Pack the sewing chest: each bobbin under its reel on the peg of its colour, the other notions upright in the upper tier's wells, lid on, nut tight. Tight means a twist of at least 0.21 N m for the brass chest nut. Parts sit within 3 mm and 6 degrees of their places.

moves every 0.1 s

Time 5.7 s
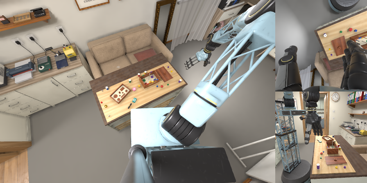C564 R646701422500600500400500495152t500408676i530590678m500590678r470590678e615547349

hold
Ri500503499r500503499
Ri500513494r500513494
Ri500520490r500520490
Ri500528482r500528482
Ri500522485r500522485
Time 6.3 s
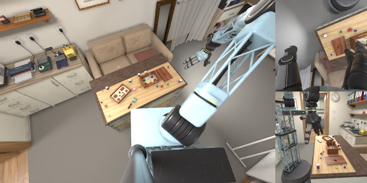C564 R646701422500600500400500495152t500407676i530614666m500590678r470613666e615547349

Ri500515489r500515489
Ri500507494r500507494
hold
Ri500501499r500501499
R500497500t500504500m500497500
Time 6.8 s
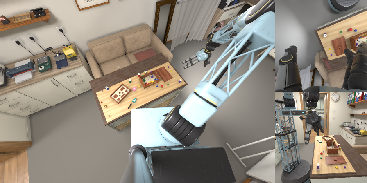C564 R646701422500600500400500495152t500407676i530621660m500590678r470621660e615547349

R500492500t500507500m500493500
R500491500t500510500m500490500
Rt500511500m500490500
Rt500510499m500490499
Rt500508499m500489499
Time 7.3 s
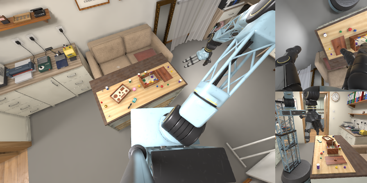C564 R646698422500600500400500495129t500422676i530623659m500575678r470623659e614545348

Rt500506499m500489499
Rt500506500m500490500
Rt500507500m500490500 B500500502
Rt500508500m500489500 B500500508
Rt500508500m500488500 B500500518
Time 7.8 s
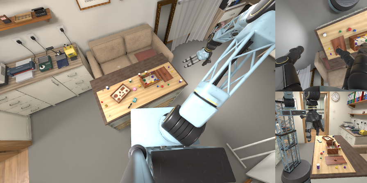C564 R646699422500600500400500495104t500431676i530623659m500559678r470623659e615545348

Rt500509500m500488500 B500500530
R497499501t500509500m500488500 B500500541
Rt500509500m500488500 B500500550
Rt500509500m500488500 B500500559
R499500500t500509500m500488500 B500500567
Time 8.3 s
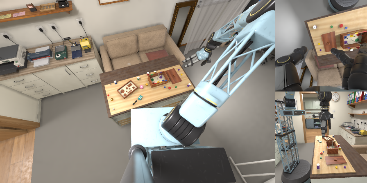C564 R646698423500600500400500495075t500443676i530623659m500541678r470623659e616545346

Rt500509500m500488500 B500500573
Rt500509500m500489500 B500500577
R499500500t500510500m500496500 B500500580
Rt500512500m500496500 B500500581
Rt500512500 B500500580
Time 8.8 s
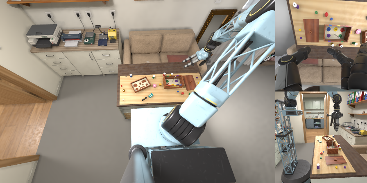C564 R645698423500600500400500495050t500456676i530623659m500530678r470623659e617545346

Rt500512500 B500500578
Rt500512500 B500500574
Rt500502499i500501499m500495499r500501499 B500500568
Rt500501500i500502498m500500501r500502498 B500500561
Rt500502500 B500500553
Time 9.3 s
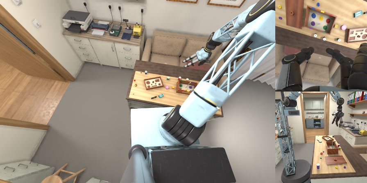C564 R645698423500600500400500495038t500465676i530622659m500527678r470622659e616545347

R501500499t500503500i500502498m500499500r500502498 B500500543
Rt500501500i500503497m500501500r500503497 B500500532
R502500499t500503500 B500500521
Rt500502500i500504496m500501500r500504496 B500500510
R502500499
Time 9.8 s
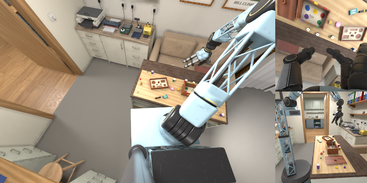C564 R646698422500600500400500495036t500469676i530622660m500528678r470622660e614545348

hold
Ri500505496r500505496
hold
Ri500503497r500503497
hold
hold
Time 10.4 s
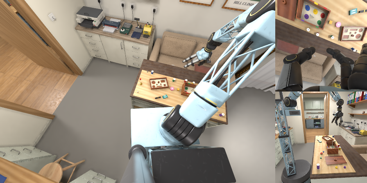C564 R646699422500600500400500495035t500469676i530625657m500528678r470625657e614545348

R498502495500503500500
R497505490500507500500
R494510482500512500500
R493513475500516500500
R491515473500518500500
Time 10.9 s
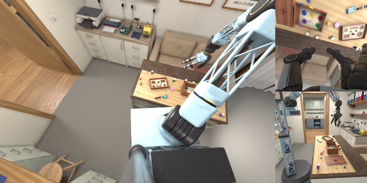C564 R644702416500600500401500510035t500469676i530625656m500528678r470625656e613544348

R492513474500517500500
R494510480500513500500
R497506487500508500500
R498503494
R499501498499501500500
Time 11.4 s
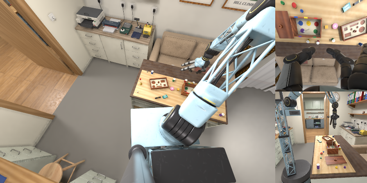C564 R641707407500600501404500530035t500469676i530625656m500528678r470625656e611542348

hold
hold
hold
hold
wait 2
Re498502497
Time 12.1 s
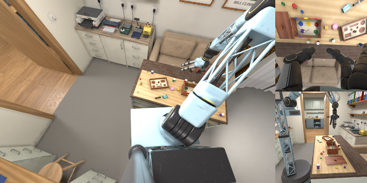C564 R641707407500600500405500530035t500469676i530625656m500528678r470625656e610542348

Re497503496
Re496504494
Re496503494
R500499500e496505493
Re496506492
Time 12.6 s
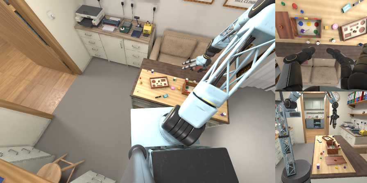C564 R641700407500600500405500530035t500469676i530625656m500528678r470625656e609538345

Re496507491
Re495508491
Re494508491
Re494509490
Re494510490
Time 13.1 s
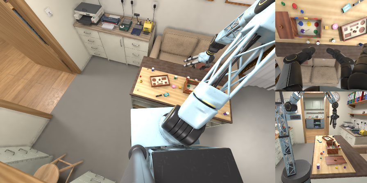C564 R641690407500600500405500530035t500469676i530625656m500528678r470625656e606532341

Re494511490
Re493511490
Re493511489
Re493512489
R500500500e493512489
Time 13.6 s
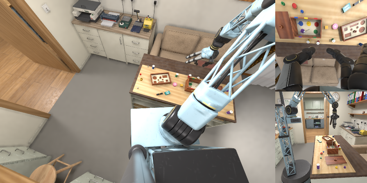C564 R641679407500600500405500530035t500469676i530625656m500528678r470625656e603526336

Re493513490
Re493513490
Re493513490
Re493513490
R499500500e494514490
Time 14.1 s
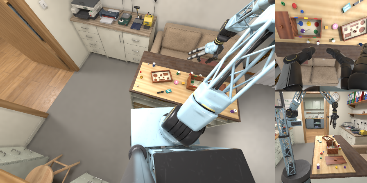C564 R641667407500600500405500530035t500469676i530625656m500528678r470625656e599521331

Re494514490
R500500500e494513491
Re495512493
Re496510495
R500501500e496508496
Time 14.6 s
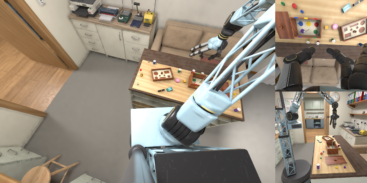C564 R641658407500600500405500530035t500469676i530625656m500528678r470625656e596518326

Re497507497
hold
Re499504498
hold
hold
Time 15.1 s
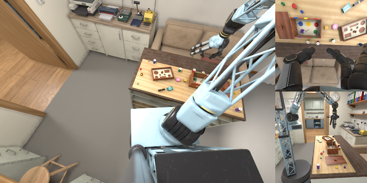C564 R641655407500600500405500530035t500469676i530625656m500528678r470625656e595517325

hold
hold
R504506492500499500500
R509513483500497500500
R516526470500496500500
R520537462501494500500
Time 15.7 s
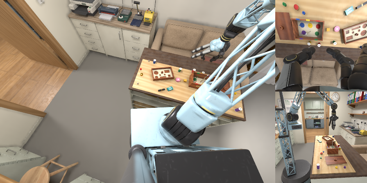C564 R644658403500600500404500527035t500469676i530625656m500528678r470625656e598518324

R522545457500494500500
R522546457500493500500
R521546458500494500500
R520548458500494500500
R521549460500494500500
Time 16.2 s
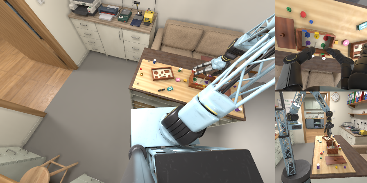C564 R655683380500600500401500516035t500469676i530625656m500528678r470625656e612524321

R520550461500494500500
R519551463500494499500
R518552464501495499500
R516553469501495499500
R513552473500496500500
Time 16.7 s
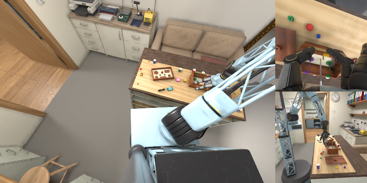C564 R665710361500600501400500506035t500469676i530625656m500528678r470625656e630537321

R508541483
R504527491500499499500
R501511497
hold
R500500500
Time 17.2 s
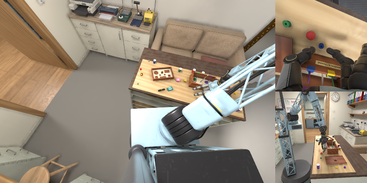C564 R667722357500600500400500503035t500469676i530625656m500528678r470625656e636546323

hold
hold
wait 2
R500505500t500503500m500497500
R500511499t500505500m500495500
R500515499t500505500
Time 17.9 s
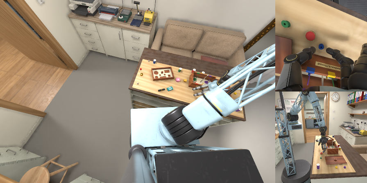C564 R667724356500600500400500503031t500471676i530625656m500526678r470625656e637547324

R500514500t500505500m500495500
R499510500t500505500m500495500
R500506500t500505500m500495500
Rt500505500m500495500
R500501500t500505500m500495500
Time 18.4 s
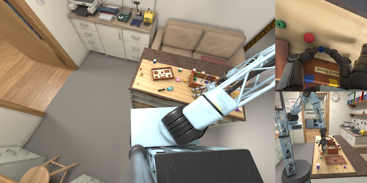C564 R667729356500600500400500503018t500478676i530625656m500519678r470625656e639551326

Rt500501500i500499501m500498499r500499501
Rt500502499i500495505m500495498r500495505
Ri500493506r500493506
Rt500504499i500493506m500494499r500493506
Ri500495504r500495504
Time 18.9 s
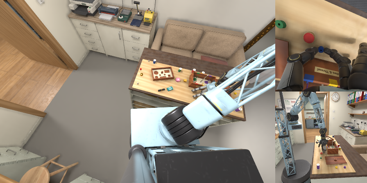C564 R667729356500600500400500503016t500479676i530619662m500518678r470619662e639551326

Ri500495504r500495504
hold
hold
R500501500
R500502500
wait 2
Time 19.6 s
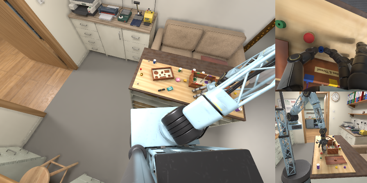C564 R667729356500600500400500503016t500479676i530614666m500518679r470614666e639551326

R500492500
R500479501500501500500
R501460502500506500500e481470488
R501446503500514500500
R503442506500526500500
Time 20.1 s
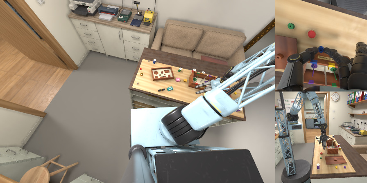C564 R667712357501600501401501516016t500479676i530614666m500518679r470614666e632540322

R504447509500537500500
R506458512501543500500
R506469513501545500500
R506479512501546500500
R505485512501546500500
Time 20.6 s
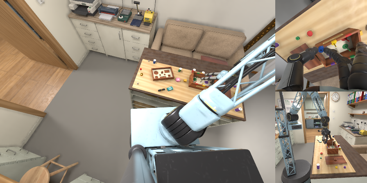C564 R670695363502600502440500580016t500479676i530614666m500518679r470614666e617529323

R505490512501546500500
R506494511501546499500
R506498511501546499500e482505526
R506500512502545500500e483507527
R505503512502545500500e485509526
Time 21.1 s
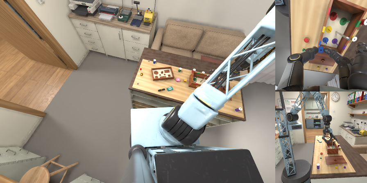C564 R673692369503600502516497599016t500479676i530614666m500518679r470614666e609530335

R506506511502545500500
R506510512502546499500
R506513512503546499500
R505521511503544500500
R505526510503541500500
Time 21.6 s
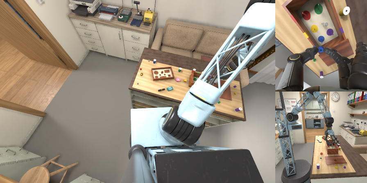C564 R677699375505600503582494557016t500479676i530614666m500518679r470614666e604538348

R504527507502528500500
R501521504501515499500
R500511501
R500504500
hold
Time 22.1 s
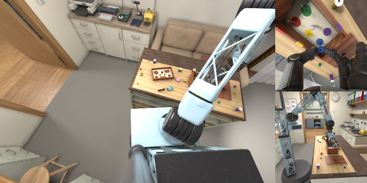C564 R677707376506600503592493539016t500479676i530614666m500518679r470614666e605545354

hold
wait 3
R500503500
R499506500
R499507500
R500505499
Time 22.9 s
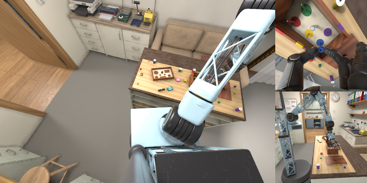C564 R677709376506600503592493540016t500479676i530614666m500518679r470614666e606546355

R500504499
R500505500
R500506501
R500505500
R500503500
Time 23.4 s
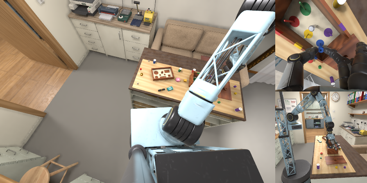C564 R677711376507600503592493540016t500479676i530614666m500518679r470614666e607547355

hold
hold
R499500500
hold
hold
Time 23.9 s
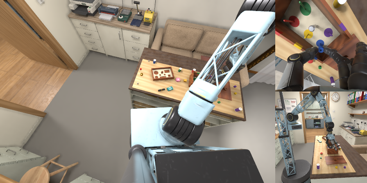C564 R677712376507600503592493540016t500479676i530614666m500518679r470614666e608547355

hold
hold
R499500500
hold
hold
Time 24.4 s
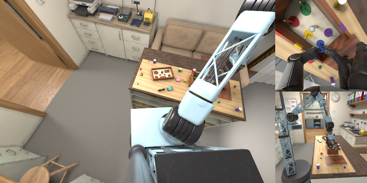C564 R677712376507600503592493540014t500480676i530614666m500517678r470614666e607547355

Rt500503499i500499500m500494498r500499500
hold
Rt500501500m500497499
R500499500t500499500i500501499m500501500r500501499
R500498500i500501500r500501500
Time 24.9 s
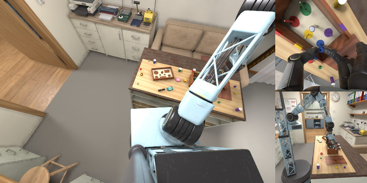C564 R677712376506600503592493540014t500480676i530613666m500518679r470613666e607547355

R500498500t500499500m500501500
R500498500t500498500m500501500
Rt500496500i500503498m500504500r500503498
Rt500496500i500507495m500505500r500507495
Ri500508493r500508493
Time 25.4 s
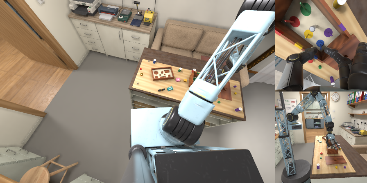C564 R677711376507600503592493540022t500477676i530619662m500521679r470619662e607547355

Rm500502500
R500498500i500505496r500505496
R499490500t500496500m500504500r500503497
R501482497500502500500t500494500m500506500
R509480482500511501500i500505496r500505496
R518486464501521502500r500503497e505494491
